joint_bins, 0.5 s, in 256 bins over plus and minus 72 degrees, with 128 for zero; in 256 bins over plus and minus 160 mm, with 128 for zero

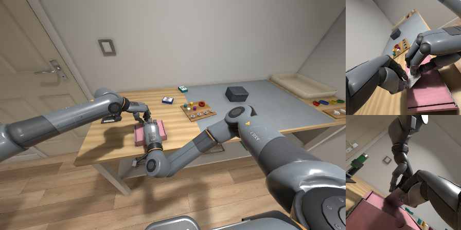R joints 72 33 -110 108 -29 -101 124, 542 37 89, 86 4 -51, 51 1 86, 0, tips 17 41 123, 24 54 124, 6 55 125, -13 49 120. L joints 64 62 -64 109 89 -46 -11, 584 61 91, 7 -6 -100, -38 92 -8, 2, tips 17 -38 123, 24 -56 124, 6 -56 125, -13 -57 121. Torso joints 575. Base. Head -10 43. Camera 132 -14 535, 72 -13 -68, -17 -98 0

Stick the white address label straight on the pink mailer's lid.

125 124 125 122 121 124 131 1 128 128 128 128 128 128 128 128 128 128 128 128 126 123 125 126 121 131 131 5 128 128 128 128 128 128 128 128 128 128 128 128 128 128 128 128 128 128
